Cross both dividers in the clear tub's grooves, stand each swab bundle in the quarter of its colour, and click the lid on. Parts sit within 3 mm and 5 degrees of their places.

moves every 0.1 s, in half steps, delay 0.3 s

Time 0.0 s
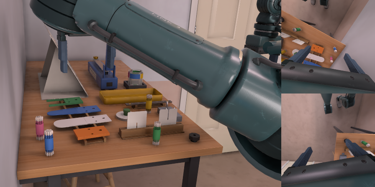C518 R588553460499600500417499444110e661511471 L470544424500600501418501443110e477500350

hold
B501498502
B503494508
B505487517
B508481526
B510475533
B513471538
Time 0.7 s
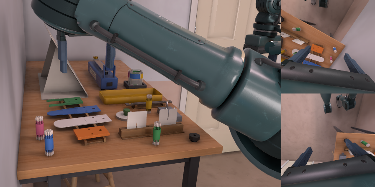C518 R587553461499600500418499443110e661511473 L470544424500600501419501442110e477500350

B514468543
B515466546
B515466547
B516466546
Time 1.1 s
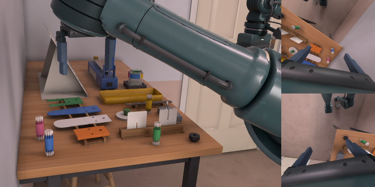C518 R583553469499600500424499435110e656511487 L470544420500600501425501434110e484500347

B515467544
B514470541
B511474536
B509478529
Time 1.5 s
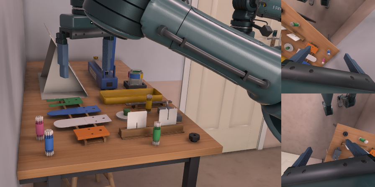C518 R575553480499600499434499425110e645511507 L471544416500600501435501424110e495500345

B507484522
B504490513
B502496505
B500499501
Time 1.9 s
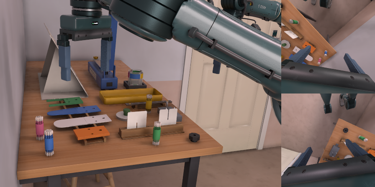C518 R569553487499600499442499418110e635511522 L471544412500600501443501418110e503500345

B500500501
B501498503
B502497504
B502496506
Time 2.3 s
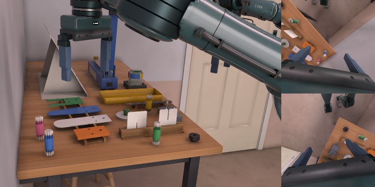C518 R568553488499600499444499417110e632511525 L472544412500600501444501417110e505500345

B502495507
B502494508
B502493508
B503493509
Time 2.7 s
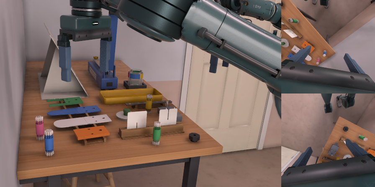C518 R567553488499600499445499417110e631511526 L471544411500600501445501416110e505500345

B503493510
B503492511
B503491511
B504491512
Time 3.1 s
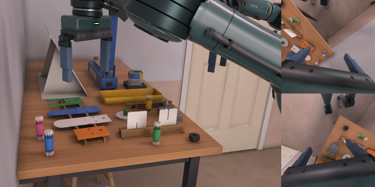C518 R565553490499600499447499415110e629511529 L472544410500600501447501415110e508500345

B504491512
B504490513
B504490513
B504490514
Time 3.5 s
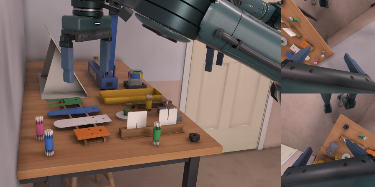C518 R563553492499600499450499414110e625511534 L472544409500600501450501413110e510500345

B504490514
B504490514
B504490513
B504490513
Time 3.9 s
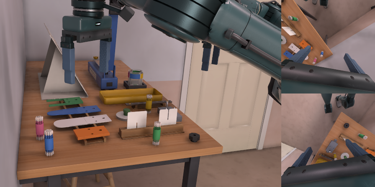C518 R560553494499600499453499412110e620511538 L473544408500600501454501411110e513500345

B504490513
B504491512
B504491512
B504492511
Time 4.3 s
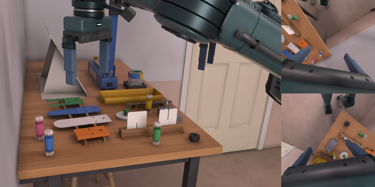C518 R557553496499600499457499410110e616511543 L473544407500600501457501410110e516500345

B503492510
B503493510
B503493509
B503494508
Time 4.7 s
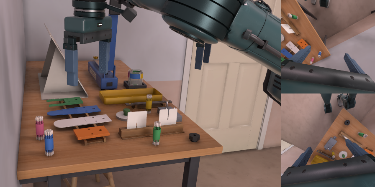C518 R554553498500600499460499408110e611511547 L474544406500600501461501408110e519500346

B502495507
B501496506
B501496505
B501497504
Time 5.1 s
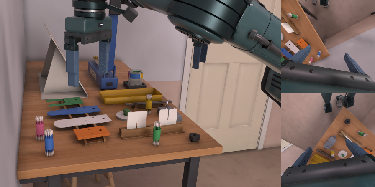C518 R552553500500600499462499407110e608511550 L474544405500600501463501407110e521500346

B501498502
hold
hold
hold
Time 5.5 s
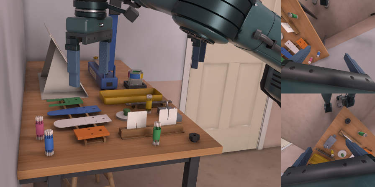C518 R551553500500600499464499407110e606511551 L474544404500600501464501407110e522500347

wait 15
R484516494500496500460
R463534487500494500460
R445552480500492500460
R433562475500492500460
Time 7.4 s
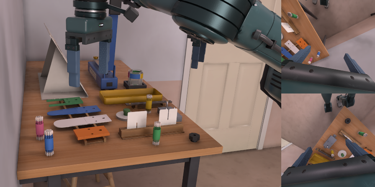C518 R551554500499600499464499407110e606511551 L474544405500600501464501407110e522500347

R430566473502492499460
R435566476502492499460
R454558484500494500460
R475546490499496502462e478512487
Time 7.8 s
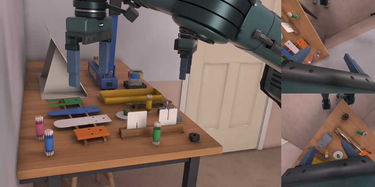C518 R538565496500600499469499405078e595514548 L474544405500600501464501407110e522500347

R491526496501498502500e493504496
hold
hold
hold
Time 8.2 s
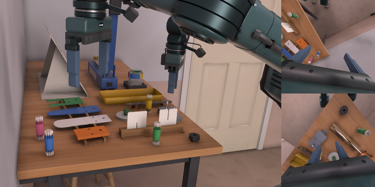C518 R530576492500600500473500404042e586518543 L474544405500600501464501407110e522500347

hold
B499497505
B497493513
B496487523
B494481531
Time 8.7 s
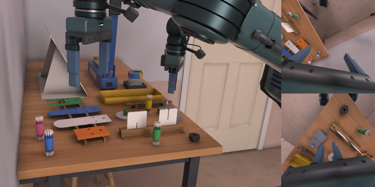C518 R530577492500600500473500404026e586519543 L474544405500600501464501407110e522500347

B492476540
B491473547
R500500500 B491469553
B490466558
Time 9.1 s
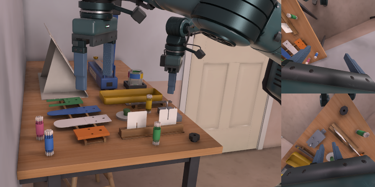C518 R529577491500600500479500402026e582519545 L479544400500600501470501405110e530500345

B489464561
B489463564
B489462565
B489462564
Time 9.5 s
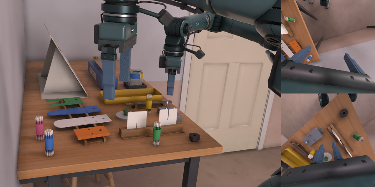C518 R528577487500600500494500400026e571519548 L492544389500600501485501401110e551501343

B489464561
B490466558
B491469554
B492472548
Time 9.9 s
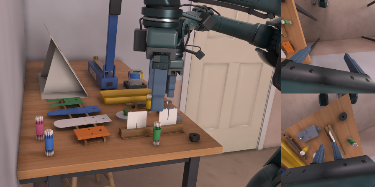C518 R527577482500600500513500401026e558519550 L511544379499600501504501400110e577501345

B492476541
B494481532
R500500500 B495487524
B497492514
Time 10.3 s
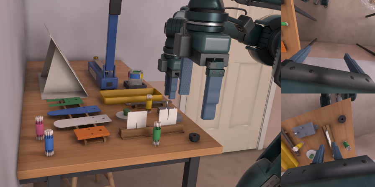C518 R527577477500600500529500404026e546519550 L528544373499600501520501402110e599501350

B499497506
hold
hold
hold
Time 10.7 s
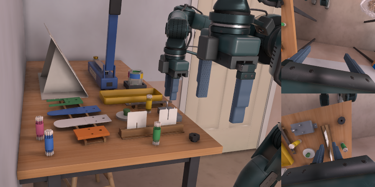C518 R527577475500600500536500407026e541519549 L536544372499600501528501404110e609500354

hold
hold
hold
R499510502
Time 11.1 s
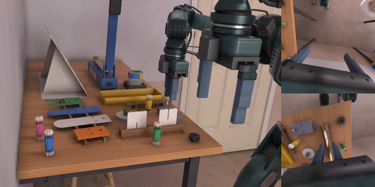C518 R527577475500600500537500407026e541519549 L536544371499600501528501404110e609500354

R499520504
R500526506
R499524504500502500500
R497524505
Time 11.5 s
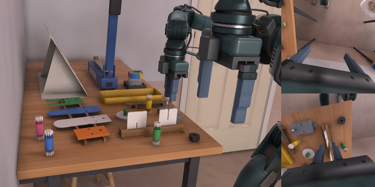C518 R527578475500600500537500407026e541519549 L536544371499600501528501404110e609500354

R497524505
R499526504
R501524502
R500524500
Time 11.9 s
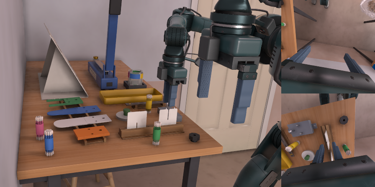C518 R526583476500600500536500407026e541521550 L536544371499600501528501404110e609500354

R500524500
R500524500
R500522500
R500514500
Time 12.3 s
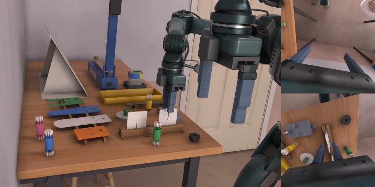C518 R526589477500600500536500407026e541524550 L536544371499600501528501404110e609500354

hold
hold
R500500500500500500474
hold
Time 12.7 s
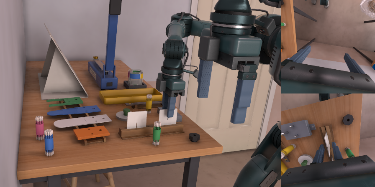C518 R526593477500600500536500407026e541526550 L536544371499600501528501404110e609500354

hold
hold
hold
hold
hold
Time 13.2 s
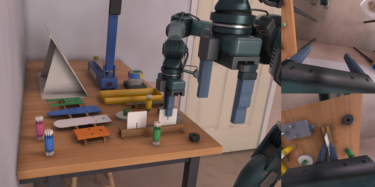C518 R526593477500600500536500407005e541526550 L536544371499600501528501404110e609500354

hold
hold
R500478500
R499454502500502500500
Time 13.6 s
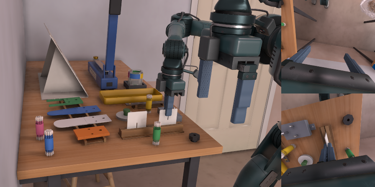C518 R526593477500600500536500407001e541526550 L536544371499600501528501404110e609500354

R499438511500510500500
R498432523500518500500
R493430552500526500500e523468546
R488434576500534500500e534470565
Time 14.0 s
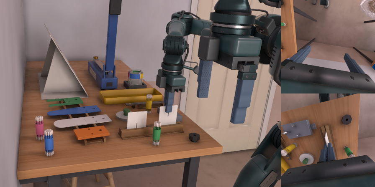C518 R526588477500600500535500406001e541524550 L536544371499600501528501404110e609500354

R482448594500536500500e544480577
R479464603499534498500
R476476608501530498500
R474482609502530499500
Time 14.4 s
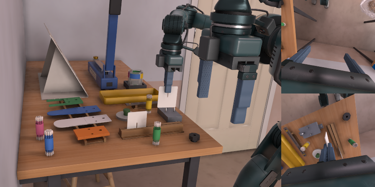C518 R525573487500600500517500402001e546518560 L536544371499600501528501404110e609500354

R472486609500528500500
R472488609500528500500
R472488609502528499500
R472488609502528499500
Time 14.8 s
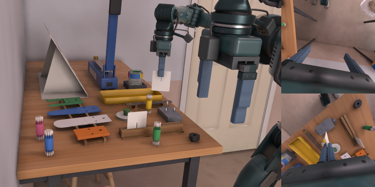C518 R520567510500600500494500400001e556519575 L536544371499600501528501404110e609501354

R470488610500528500500
R470490610501526502500e537504527
R469490608502526501500
R469488608502526499500
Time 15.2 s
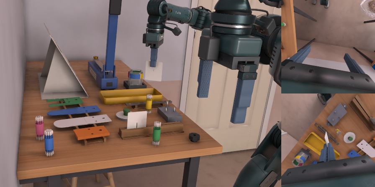C518 R514564533501600499473500404001e566522586 L536544371499600501528501404110e609501354

R468490608502526499500
R468492608500526500500
R468496608500528500500
R469502606502530499500
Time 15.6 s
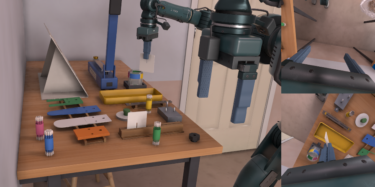C518 R507562557500600499455500411001e573523591 L536544371499600501528501404110e609500354

R471516597502534501500
R475526584502536501500
R482532555502530501500
R490532525501522502500
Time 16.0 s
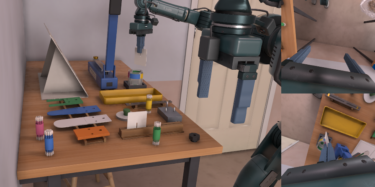C518 R501561580501600499437500422001e573524591 L536544371499600501528501404110e609500354

R495522505
R498508501
R499500498502500499500
hold
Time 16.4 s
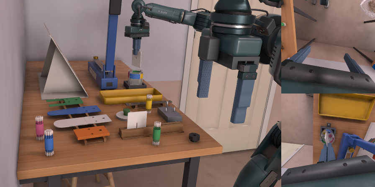C518 R497568593500600499422500438001e571525590 L536544371499600501528501404110e609500354

R500500500500500500500
R500500500
R502502501503498503500
R504506501508496506500
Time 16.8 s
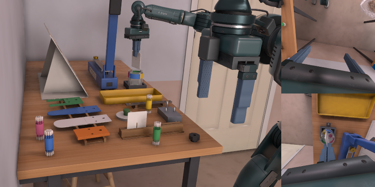C518 R497569593500600500421500439001e571525590 L536544371499600501528501404110e609500354

R504508501508496508500
R504508501507498509500
R504512501504498505500
R502514499
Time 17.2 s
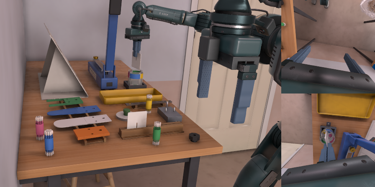C518 R497569593498600502422500438001e573525591 L536544371499600501528501404110e609500354

R500516500
R500514500
R500508500
hold
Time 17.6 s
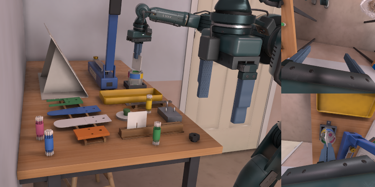C518 R498571593494600505423498437001e576527593 L536544371499600501528501404110e609500354

hold
R500514500
R500530500
R500544500
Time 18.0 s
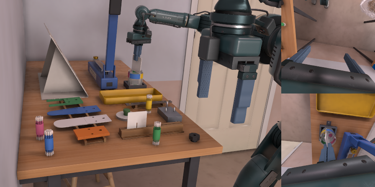C518 R498573593494600505423498437001e576527593 L536544371499600501528501404110e609500354

R500552500
R502552499
R502546499
R500534500
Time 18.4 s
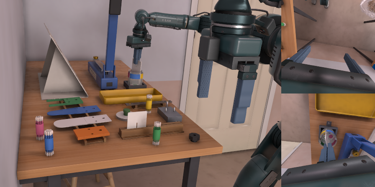C518 R498579593494600505423499437001e576528593 L536544371499600501528501404110e609500354

R500524500
R500516500
R499512498
R499506498
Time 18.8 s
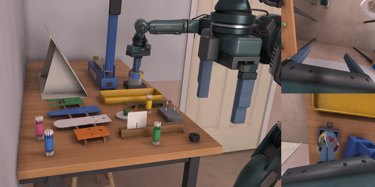C518 R498589593494600505423499437001e576530593 L536544371499600501528501404110e609500354

hold
hold
R499504498500500500513
hold
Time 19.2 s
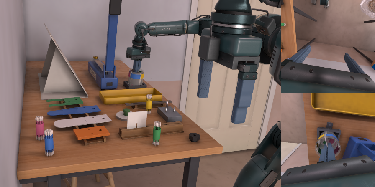C518 R498591594494600505422499437001e576530593 L536544371499600501528501404110e609500354

hold
hold
hold
hold
hold
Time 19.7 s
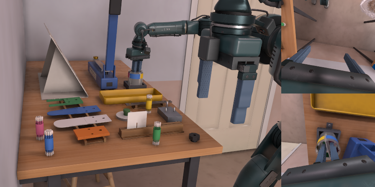C518 R498591593494600505422499437014e576530593 L536544371499600501528501404110e609500354

R500496500
R500478500e502488501 Le500502500
R502458499500502500512
R509448495500508500500
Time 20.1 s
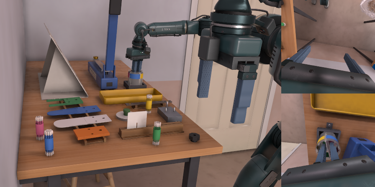C518 R498591593494600505422499437014e576530593 L536544371499600501528501404110e609500354

R520450488500518500500
R525450470500528500500
R527452453499536498500
R522458436499538498500
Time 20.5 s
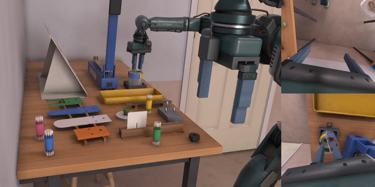C518 R499583593494600506420498440026e577528594 L536544371499600501528501404110e609501354

R517466425499540498500
R512472414498540499500
R507478405498540501500
R502484396498538501500
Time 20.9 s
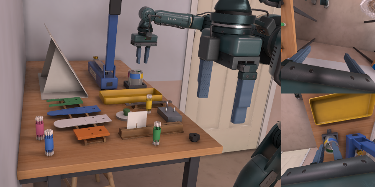C518 R504573582496600506407499463026e580528595 L536544371499600501528501404110e609501354

R501488392498538499500
R501490390498540499500e454478467
R500492388498540501500
R498490388498540501500
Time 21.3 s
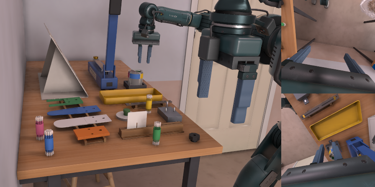C518 R506569561498600506400499490026e574526592 L536544371499600501528501404110e609501354

R498490388498540501500
R498490388498540501500
R498490388496540501500e451478443
R498490388496540501500e451476435
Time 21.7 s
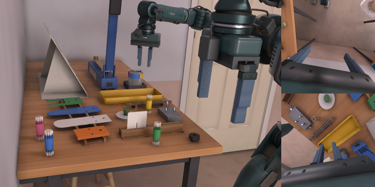C518 R506566537500600505402499520026e564521584 L536544371499600501528501404110e609501354

R498490388499540502500
R498492388499540502500
R497492391499540502500
R499500397498538501500
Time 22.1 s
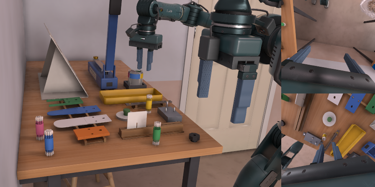C518 R506564513501600503412500547026e553517571 L536544371499600500528501404110e609500354

R499510405496538501500
R500522415497540503500
R498534426499540502500e482502443
R498550440499538502500
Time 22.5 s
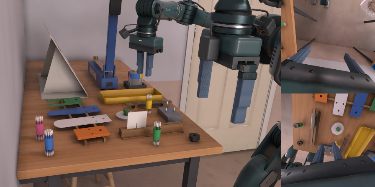C518 R505564490502600502429500570026e544514555 L536544371499600501528501404110e609501354

R500562454499536502500
R501562475499530502500
R501552487498522501500
R499530496
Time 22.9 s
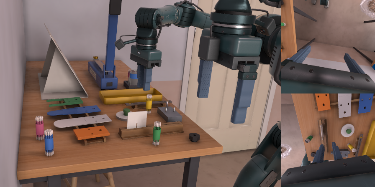C518 R505572475501600501452500588026e540515542 L536544371499600501528501404110e609501354

hold
hold
hold
R500508494500502500500
